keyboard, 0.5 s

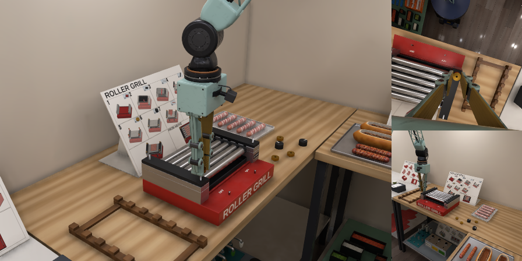R 21 524 916, 0 100 -1, -47 0 -88, 25. Base. Camera 688, 1 42 91, 100 -1 0

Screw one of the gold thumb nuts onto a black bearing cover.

> f11 x25
